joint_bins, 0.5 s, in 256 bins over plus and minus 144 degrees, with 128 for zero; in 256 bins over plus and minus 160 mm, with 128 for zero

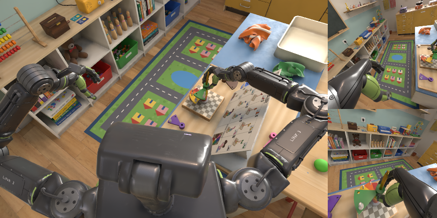R joints 101 58 -115 91 102 -31 26, 567 -240 928, -5 39 -92, 99 16 1, 22, tips 15 27 124, 23 65 126, 6 64 125, -10 43 56, -22 42 51. L joints 91 66 -53 121 89 -87 61, 424 217 1147, 0 -34 -94, -100 0 -1, 63, tips 15 -8 125, 24 -86 126, 6 -86 125, -10 -40 66, -21 -39 59. Torso joints 393. Base. Camera -59 -35 1713, 54 1 -84, -7 -100 -6

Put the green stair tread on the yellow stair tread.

127 128 128 128 127 129 128 20 128 128 128 128 128 128 128 128 128 128 128 128 128 128 128 128 128 128 128 128 128 128 167 128 128 128 128 128 128 128 128 128 128 128 128 128 128 128 128 128 128 128
